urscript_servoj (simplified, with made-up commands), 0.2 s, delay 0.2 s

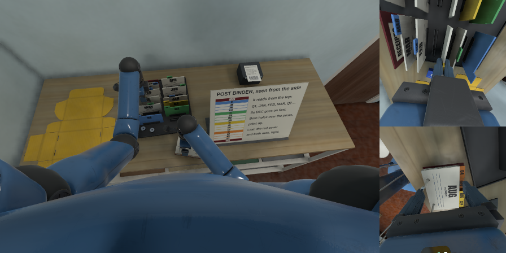R joints -40 0 102 1 -100 135, 355 18 57, 1 3 -100, 100 -8 0, 94. L joints 2 24 80 0 -103 -83, 576 236 111, 0 0 -100, -99 -15 0, 7. Torso joints 752. Base. Head 0 66. Camera 91 1 855, 41 0 -91, 0 -100 0
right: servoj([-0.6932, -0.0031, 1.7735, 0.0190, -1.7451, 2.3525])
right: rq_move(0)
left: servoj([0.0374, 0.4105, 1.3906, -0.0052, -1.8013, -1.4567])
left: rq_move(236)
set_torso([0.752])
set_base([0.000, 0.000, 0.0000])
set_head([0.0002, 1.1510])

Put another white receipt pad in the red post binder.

right: servoj([-0.6195, -0.1173, 1.9778, 0.1076, -1.6178, 2.0312])
left: servoj([-0.0027, 0.3578, 1.6915, -0.0811, -1.9313, -1.3623])
left: rq_move(255)
set_base([0.000, 0.000, -0.0002])
